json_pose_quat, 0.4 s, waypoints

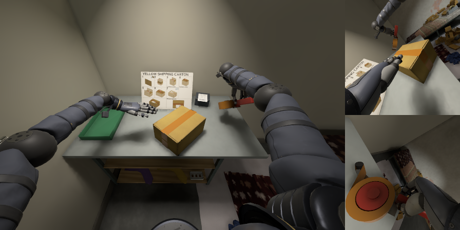R 555 -601 985, -39 4 -92, -11 -99 0, 16, tips 13 30 124, 19 61 126, 5 61 125, -11 61 121, -28 59 109. L 649 -9 931, -3 -27 -96, 10 96 -28, 30, tips 56 -104 74, 27 -144 97, 4 -153 102, -17 -145 98, -40 -123 85. Base. Head -19 41. Camera 130 -28 1397, 71 -24 -66, -32 -95 0
{"right": {"position": [0.555, -0.601, 0.985], "rotation": [0.011, -0.978, 0.054, 0.199], "gripper": 0.016, "thumb": [0.013, 0.030, 0.124], "index": [0.019, 0.061, 0.126], "middle": [0.005, 0.061, 0.125], "ring": [-0.011, 0.061, 0.121], "little": [-0.028, 0.059, 0.109]}, "left": {"position": [0.649, -0.009, 0.931], "rotation": [0.007, -0.054, -0.989, 0.139], "gripper": 0.030, "thumb": [0.056, -0.104, 0.074], "index": [0.027, -0.144, 0.097], "middle": [0.004, -0.153, 0.102], "ring": [-0.017, -0.145, 0.098], "little": [-0.040, -0.123, 0.085]}, "base": [0.000, 0.000, 0.000], "head": [-0.328, 0.722]}

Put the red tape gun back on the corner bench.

{"right": {"position": [0.555, -0.601, 0.951], "rotation": [0.012, -0.979, 0.055, 0.197], "gripper": 0.001, "thumb": [0.007, 0.064, 0.108], "index": [0.020, 0.043, 0.119], "middle": [0.005, 0.054, 0.123], "ring": [-0.012, 0.057, 0.120], "little": [-0.026, 0.056, 0.108]}, "left": {"rotation": [0.006, -0.054, -0.989, 0.138], "gripper": 0.029, "index": [0.027, -0.143, 0.097], "middle": [0.005, -0.153, 0.103], "ring": [-0.018, -0.144, 0.098]}}
